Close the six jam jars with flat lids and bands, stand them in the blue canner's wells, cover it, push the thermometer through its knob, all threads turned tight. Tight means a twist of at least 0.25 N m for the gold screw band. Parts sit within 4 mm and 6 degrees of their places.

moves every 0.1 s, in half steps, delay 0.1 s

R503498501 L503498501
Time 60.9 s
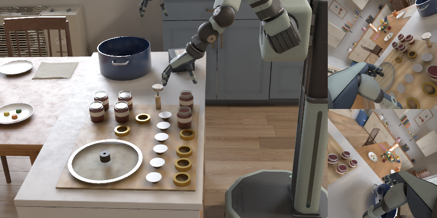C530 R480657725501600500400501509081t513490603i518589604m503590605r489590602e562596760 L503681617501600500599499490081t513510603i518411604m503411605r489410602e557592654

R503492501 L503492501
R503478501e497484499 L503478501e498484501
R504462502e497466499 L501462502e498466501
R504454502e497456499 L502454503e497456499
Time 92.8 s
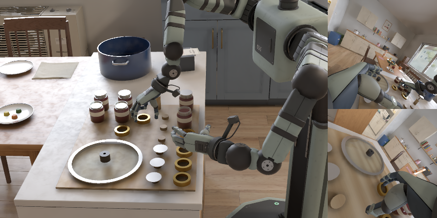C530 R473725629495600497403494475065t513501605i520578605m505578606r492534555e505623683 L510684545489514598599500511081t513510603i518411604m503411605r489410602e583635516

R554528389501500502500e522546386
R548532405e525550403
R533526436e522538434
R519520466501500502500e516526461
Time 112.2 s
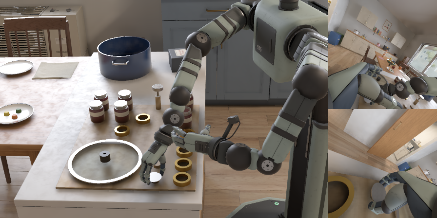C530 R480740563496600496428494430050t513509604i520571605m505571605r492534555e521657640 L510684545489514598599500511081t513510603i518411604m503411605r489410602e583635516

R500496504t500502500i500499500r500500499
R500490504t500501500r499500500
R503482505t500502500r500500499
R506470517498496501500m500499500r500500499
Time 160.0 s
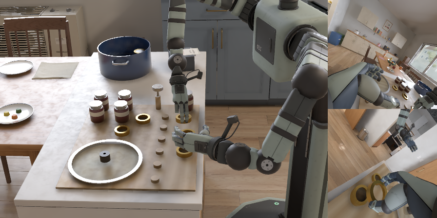C530 R506722637501599486514486402050t512510605i521572605m505573605r492534549e508618702 L509684545489514598599500511071t512502604i517420605m503419605r489419603e583635516

R505472640492444495500
R504472643492444495500
R503474638492446495500r500501499
R504480628494450494500
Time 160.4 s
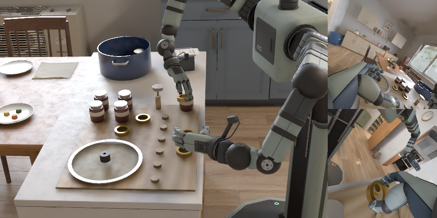C530 R508716665510598481550479416050t512510605i521572605m505573605r492535547e514613715 L509684545489514598599500511071t512502604i517420605m503419605r489419603e583635516

R504486609497456495500
R504496576500470496500
R501504542501484497500
R501506521502492499500
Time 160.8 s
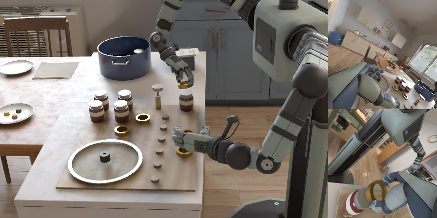C530 R508714681516597482567475430050t512510605i521572605m505573605r492536547e515613715 L509684545489514598599500511071t512502604i517420605m503419605r489419603e583635516

hold
hold
hold
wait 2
R502500499
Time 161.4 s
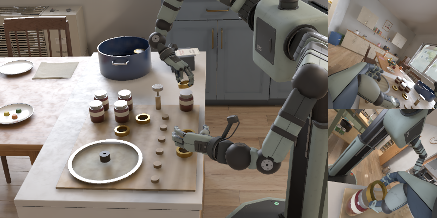C530 R508715682517597483568476431050t512510605i521572605m505573605r492536547e514613715 L509684545489514598599500511071t512502604i517420605m503419605r489419603e583635516

hold
hold
hold
R502518503497500499500
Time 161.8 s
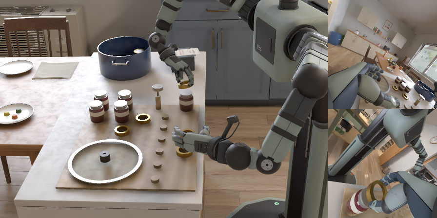C530 R508715682517597483568476430050t512510605i521572605m505573605r492536547e514613715 L509684545489514598599500511071t512502604i517420605m503419605r489419603e583635516

R500536504
R500534504
R501518502
R505504497
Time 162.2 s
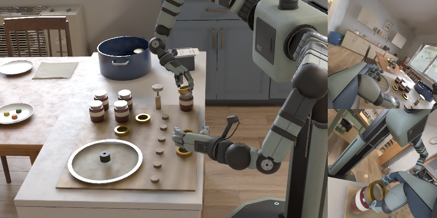C530 R508721682517597482568475431050t512510605i521572605m505573605r492536547e512619715 L509684545489514598599500511071t512502604i517420605m503419605r489419603e583635516

R510500493501500502500
R511500491508500509500
R509504492518500517500e504464466
R507504493522500524500
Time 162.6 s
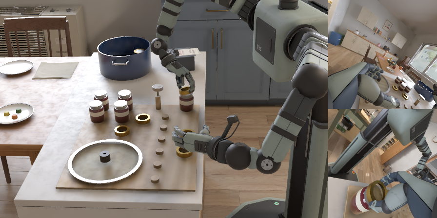C530 R509722681511599488569483429050t512510605i521572606m505572605r492536547e512615711 L509684545489514598599500511071t512502604i517420605m503419605r489419603e583635516

R507504496522500524500
R504504502514500515500
R500504504
hold
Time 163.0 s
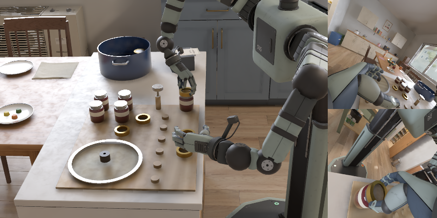C530 R510723681500600499570499428050t512510605i521572606m505572605r492536547e513610705 L509684545489514598599500511071t512502604i517420605m503419605r489419603e583635516

hold
R501500502
Ri496478496m501478494r500501500
R501500502
